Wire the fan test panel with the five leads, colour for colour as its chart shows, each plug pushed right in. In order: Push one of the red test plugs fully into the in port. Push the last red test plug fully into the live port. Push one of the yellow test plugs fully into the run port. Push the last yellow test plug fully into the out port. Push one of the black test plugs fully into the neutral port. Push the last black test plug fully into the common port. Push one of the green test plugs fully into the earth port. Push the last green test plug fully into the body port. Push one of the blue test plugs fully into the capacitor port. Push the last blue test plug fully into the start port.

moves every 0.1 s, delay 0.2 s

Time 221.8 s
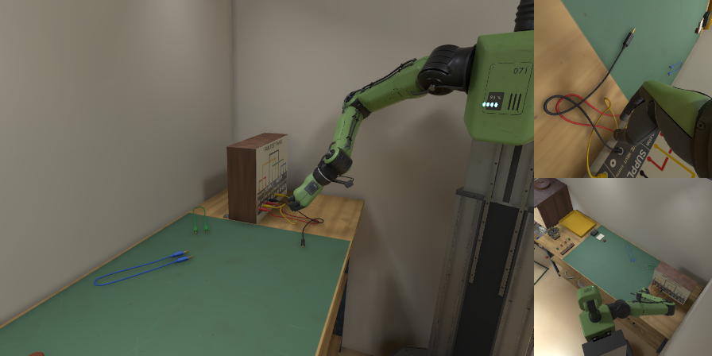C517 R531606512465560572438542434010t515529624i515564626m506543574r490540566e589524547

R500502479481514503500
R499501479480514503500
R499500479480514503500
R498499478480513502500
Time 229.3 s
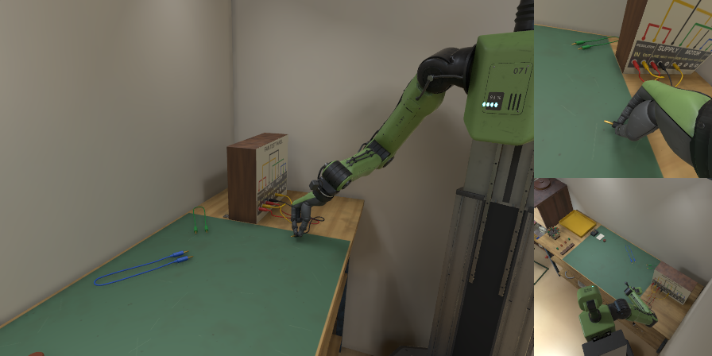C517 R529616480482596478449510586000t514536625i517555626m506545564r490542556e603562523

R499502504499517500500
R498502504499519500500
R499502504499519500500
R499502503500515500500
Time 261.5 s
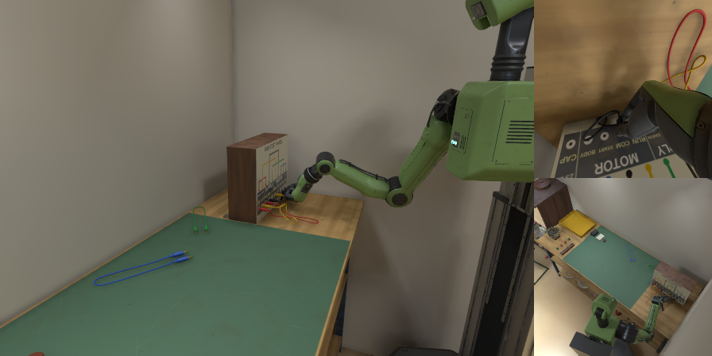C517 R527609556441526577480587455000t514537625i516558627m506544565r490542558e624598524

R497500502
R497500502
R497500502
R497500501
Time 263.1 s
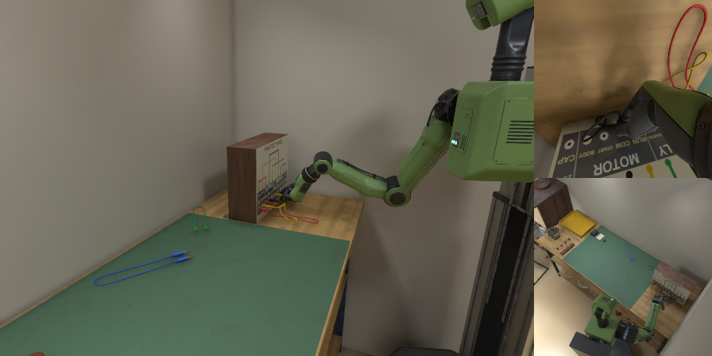C517 R525610556442527577481587455000t513537625i516557627m506545563r490543556e622597523

hold
hold
R498501502
R496501502
R495500502
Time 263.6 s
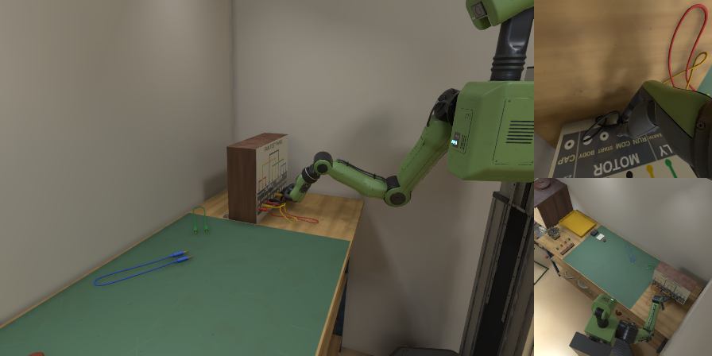C517 R525610556442527577481587455000t513537626i516557627m506545563r490543556e622597523

R494500502
R493500503
R493500504
hold
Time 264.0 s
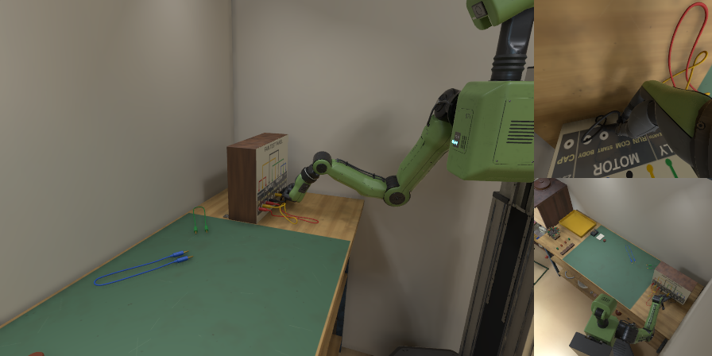C517 R525610556442527577481587455000t513537626i516557627m506545563r490543556e621597523

hold
hold
R497501502t504527489i505474488
R498501502t503514494i502486494m500500502r500498504
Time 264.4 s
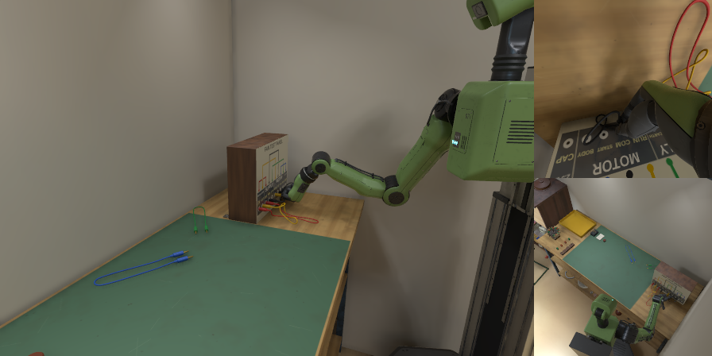C517 R524610557442527577482587455000t513537626i516557627m506545563r490543556e620597523

R499501502t502500498i500501498m500499506r500498507
R501501501t502495499i500506499m500499506r500500507
R505501499t502494499i499506499m500499506r500499507
R509501498i499506500m500500505r500499506
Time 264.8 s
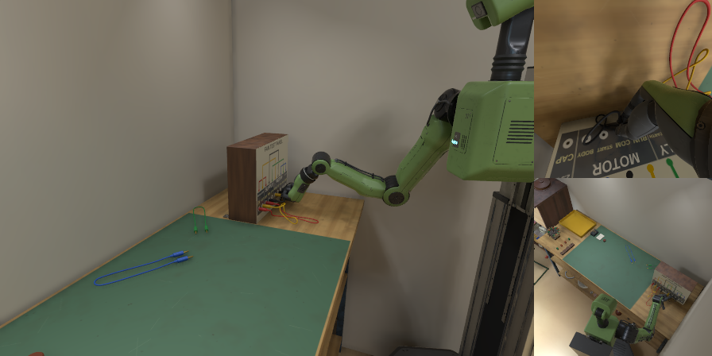C517 R524610557442527577481587455000t513536625i516557626m506545565r490541560e621597523

R511502498t500498500i499505500m500500505r501498505
R510502499i499504500m500500506r501499503
R506500499i500500501m500500503
Rt500501500i500498500m500500501
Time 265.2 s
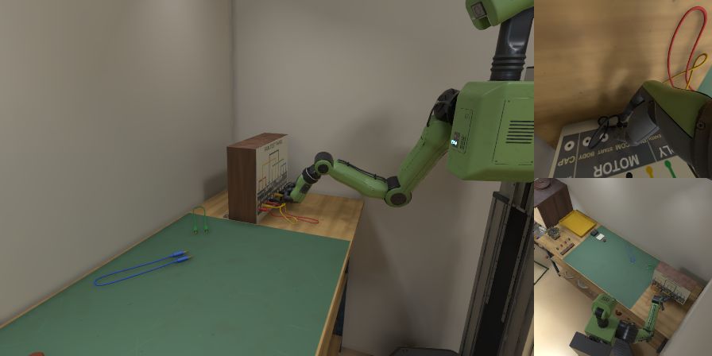C517 R527610555442527577481587455008t515530624i515564625m506544573r490540568e624598523

Rm500500499r499501499
Rr499501498
Rt500504500i500496500
R499500501t500504500
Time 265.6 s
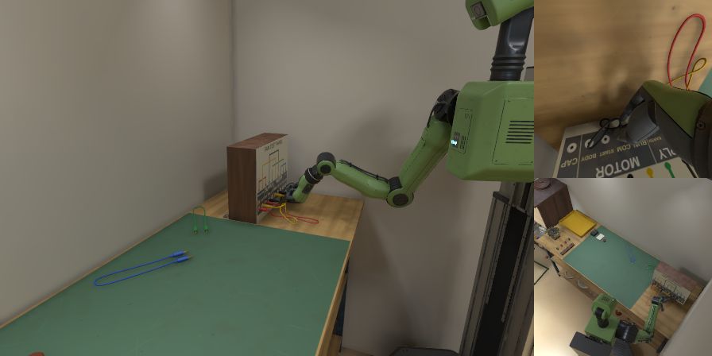C517 R528610555442527577481587455007t515531624i515562625m506544575r490540568e625598524

R498500501t500504500i500496500r500500499
Rt500504500i501495500
Rt500504500i501495500
R500500500t500504500i501495500
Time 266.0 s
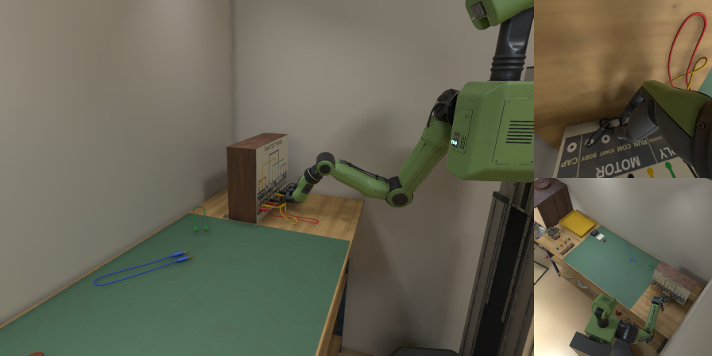C517 R527610556442527577481587455001t515535624i516558625m506544575r490540567e624598524

Rt500501499i500498499
Rt500507498i501493498m500500498r500500498
Rt500509497i501491497m500500497r500500497
Rm500500497r500500497
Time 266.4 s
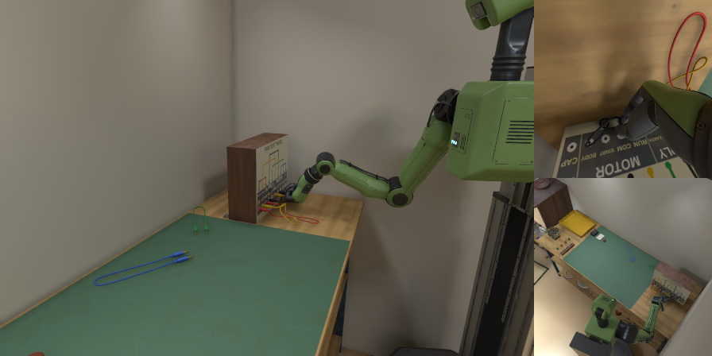C517 R527610556442527577481587455000t515537624i516555625m506544574r490540566e624598524

Rm500500497r500500497
Rt501506498i501494498m500500497r500500497
Rm500500497r500500497
Rm500500497r500501497
Rm500500497
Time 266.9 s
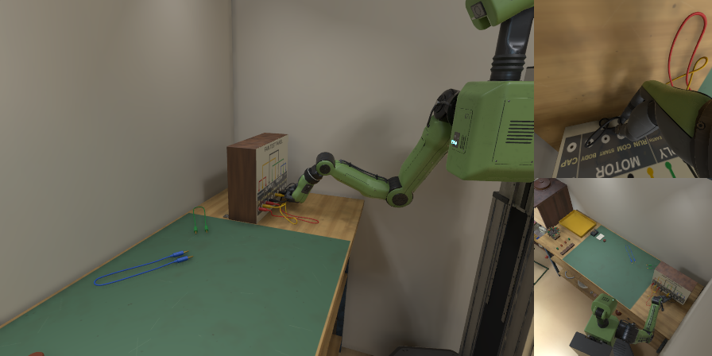C517 R527610556442527577481587455000t515538624i516554626m506544570r490541561e624598524

hold
Rt500508498i501492497
R498500501t501510497i502491497m500501498r500501499
R496500502r500501498
R495499502t501511497i502490497m500501497
R494499503t501513496i502488495r500501498
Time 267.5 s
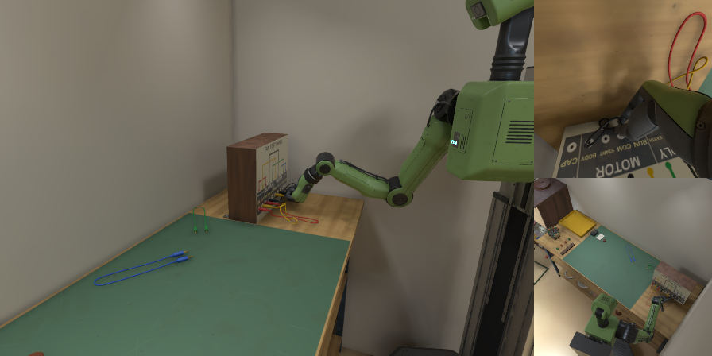C517 R527611556442527577481587455000t515538624i516554625m506544566r490542559e624598524

R492500503t501514495i502486494
R491500503t501516494i502484493
R492499503t501518493i502482492
Rt500519493i501481492
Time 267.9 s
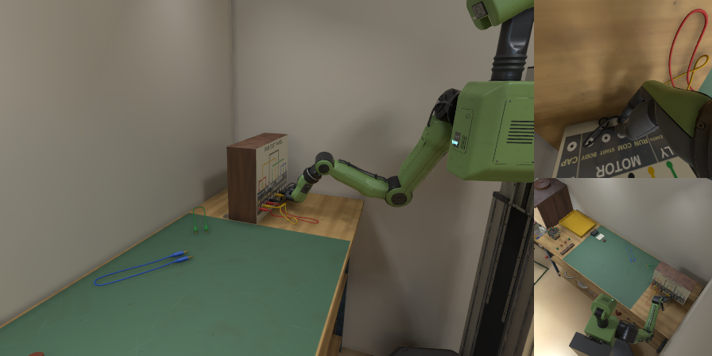C517 R527610556442527577481587455000t516539624i518554625m506545563r490543556e623598524

Rt501520492i503480491
Rt501520492
Ri503480491
hold
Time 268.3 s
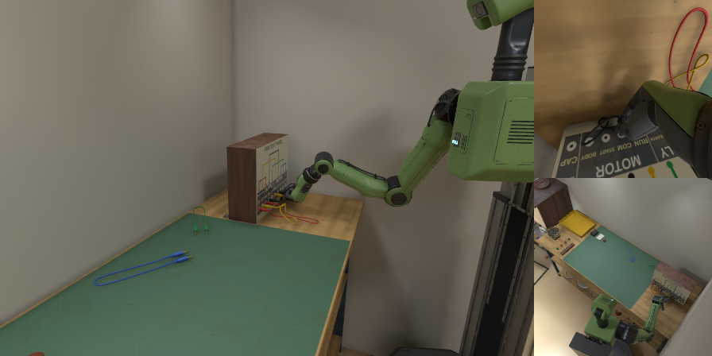C517 R526610556442527577482587455000t516539624i517554625m506545563r490543556e623598524

hold
R493499502
R491499502
hold
hold
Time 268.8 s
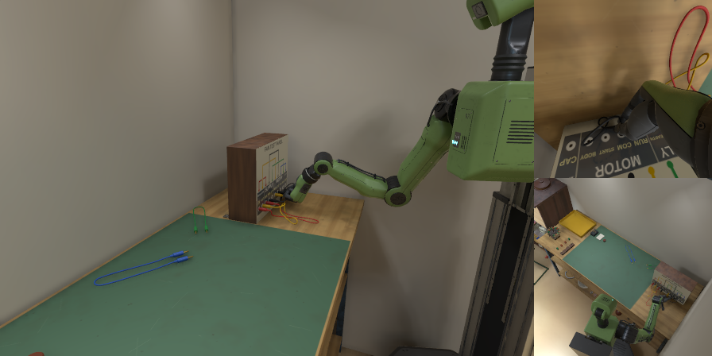C517 R526611556442527577482587455000t516539624i516554625m506545563r490543556e622597524

R496499502
R499500501t500513495i502487495m500500502r500499502
R501500500t499501499i500500499m500500504r500499505
R502500499t499492500i499509500m500497508r500497509
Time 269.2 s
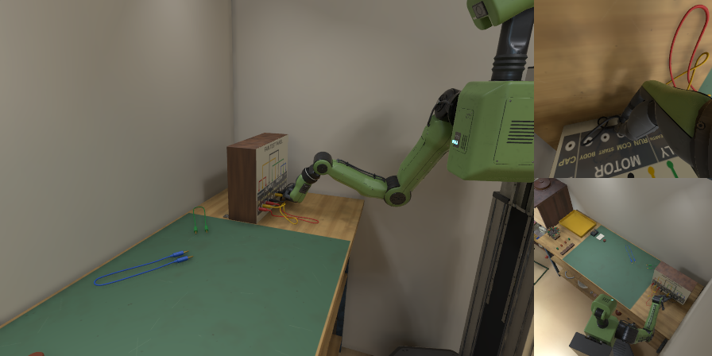C517 R526611556442527577482587455000t516539624i516554625m506545563r490543556e622598524

R502499499t500491500i499510500m500499509
Rt500491500i499510500m500500507r500499507
Rt500496500i499504500m500500505r500500505
Rm500500504
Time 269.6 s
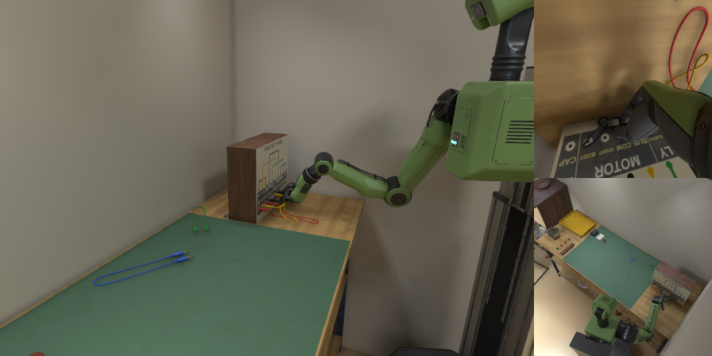C517 R526610556442527577481587455004t515533624i516560625m506543571r490540564e623598524

Rt500501500
hold
R502498498r500500499
R505495495
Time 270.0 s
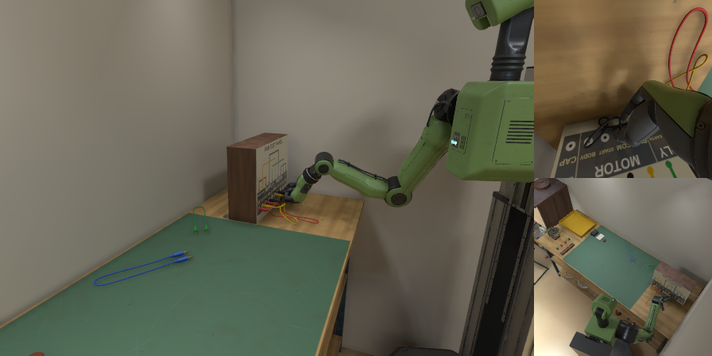C517 R526610556442527577481587455010t515529624i515564625m506543577r490540569e623598524

R509491491499500501500m499500500
R512487489m499500499r500500499
R512486491500499502500r500500499
R510486494501499502500m500500498r500500499
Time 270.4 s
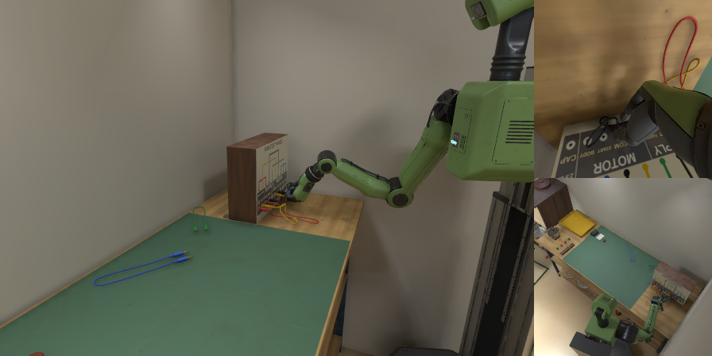C517 R529608553441527576480587454009t515530624i515564625m506543577r490540568e624598523

R512484495502498502500r500500499
R515479493502498503500
R517474489502498505500
R517471486502497506500
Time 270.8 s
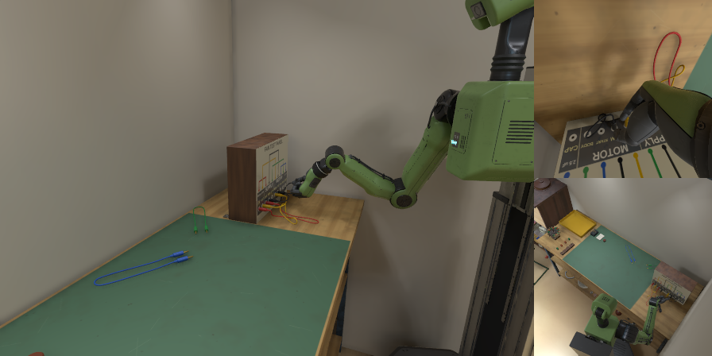C517 R534601550439524576479587455009t515530624i515564625m506544575r490540566e628599523

R514473487501497506500
R511479490501498505500
R507485494500499504500
R505489496500499503500
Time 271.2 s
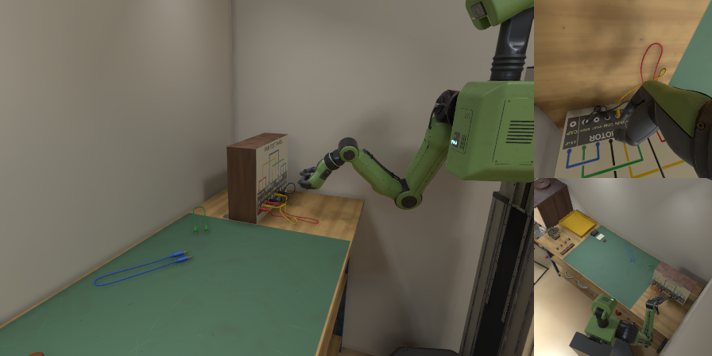C517 R540590545435518574474586456009t515530624i515564625m506544575r490540566e632600524

R503494497
hold
R500500500
hold
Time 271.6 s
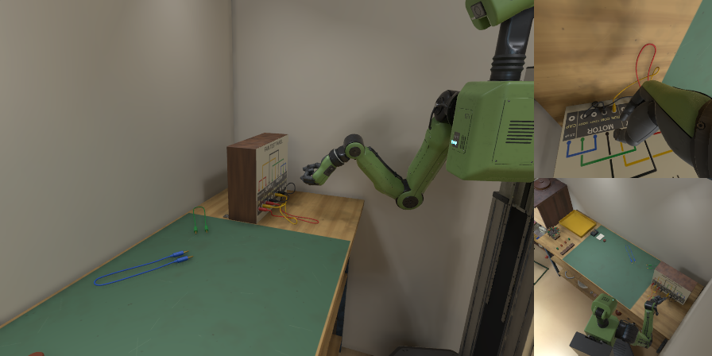C517 R542586543433515573471585456009t515530624i515564625m506544575r490540566e634600524

hold
B500500506
B500500517
B500500532
R499500499 B500500545
B500500556
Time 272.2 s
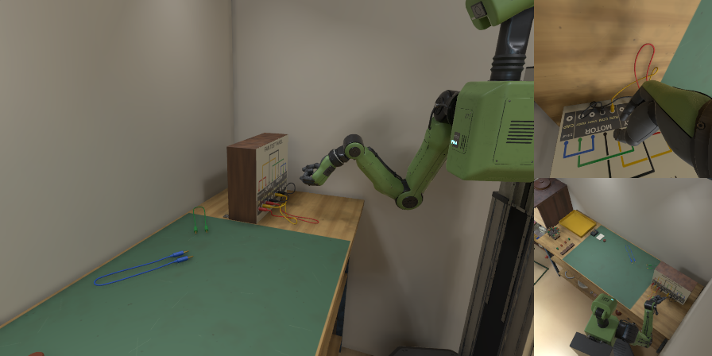C517 R540586541432515572472585456009t515530624i515564625m506544575r490540566e632600523

B500500564
R500500499 B500500572
B500500577
B500500581
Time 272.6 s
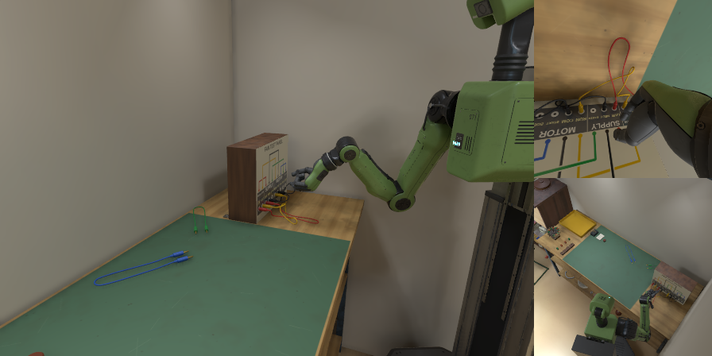C517 R528586522422515561479585452009t515530624i515564625m506544575r490540566e622600518

R500499499i501500500 B500500581
B500500580
B500500576
R500500500i499500500 B500500571
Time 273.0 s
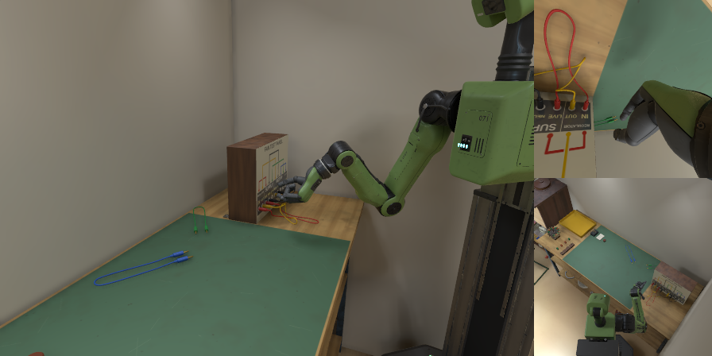C517 R514586486409515539492585448009t515530624i516564625m506544575r490540566e604600504

B500500563
B500500553
B500500541
B500500529
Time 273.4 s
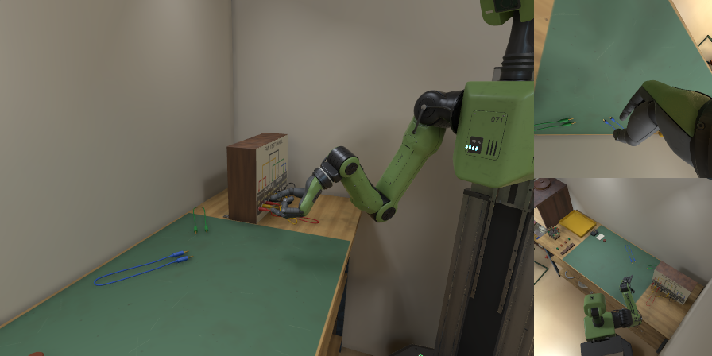C517 R510586459404515523501585448009t515530624i515564625m506543575r490540566e597600495

R500500501 B500500516
R500500502
hold
hold
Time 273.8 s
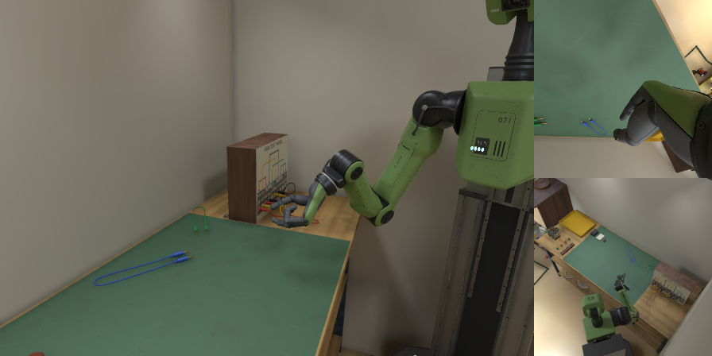C517 R510586445402515514506585448009t515530624i515563625m506543575r490540566e593600489

hold
hold
R492503502497504499500
R483507505494509498500
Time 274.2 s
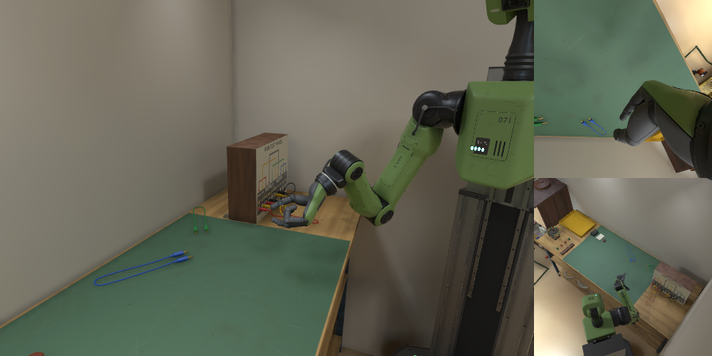C517 R510586446402515514506585448009t515530624i515563625m506543575r490540566e593600489

R474510508491514497500
R470512509489517496500
R468513511487518497500
R468512513487519497500
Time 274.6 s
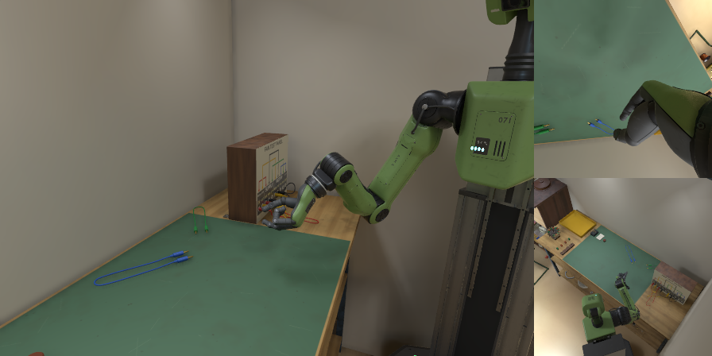C517 R503590449406520526500580440009t515530624i515563625m506543575r490540566e590599490

R469511515487519498500
R469511516487519498500
R470511516487519499500
R472509517487519499500
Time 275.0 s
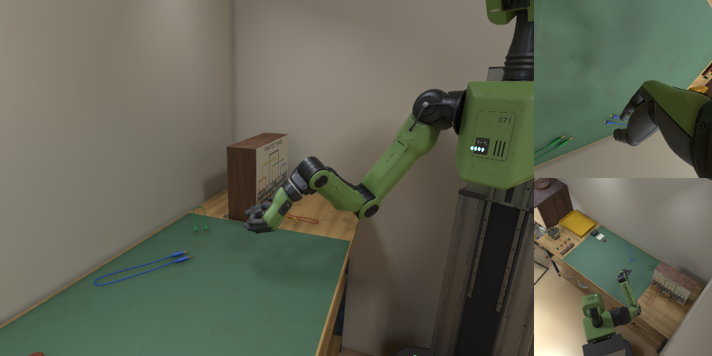C517 R488596456418531548483566427009t515530624i515563625m506543575r490540566e580594490

R473509519487519499500
R474508520486519500500
R475508521486519501500
R476507522486520501500
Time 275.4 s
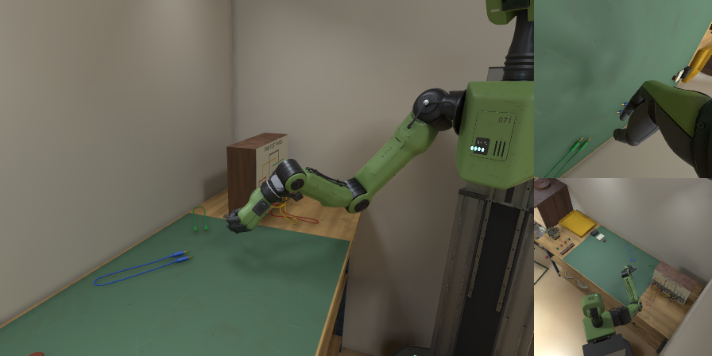C517 R479599464432541560465554423009t515530624i515563625m506543575r490540566e574590490

R477506523487520501500
R477505523487519501500
R478505524487519502500
R480505525486520502500
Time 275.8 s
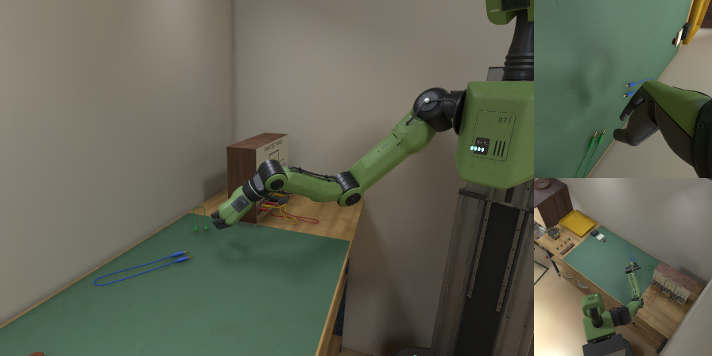C517 R470603473449553568443538427009t515530624i515563625m506543575r490540566e568585491

R481504526486520503500
R482503526486520503500
R484503527487519504500
R485503527487519504500
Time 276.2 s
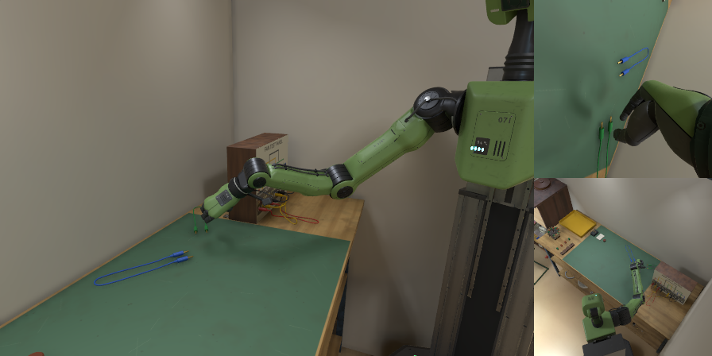C517 R462605484467565568423523440009t515530624i515563625m506543575r490540566e562579492

R486503528487519504500
R487501528486520504500
R489502527487519504500
R491501526488518505500
